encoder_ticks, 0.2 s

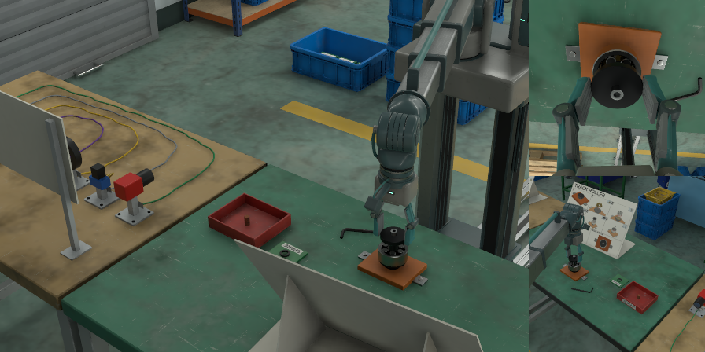R joints -21 94 177 181 0 -94 -167, 810 295 93, 0 0 -100, 14 -99 0, 53. Torso joints 627. Base. Camera 1977 998 1077, -63 -56 -53, -64 76 -4
1807,3115,177,181,2049,979,150,53,627,0,0,2048

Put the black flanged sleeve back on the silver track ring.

1807,3113,177,181,2049,982,150,43,627,0,0,2048
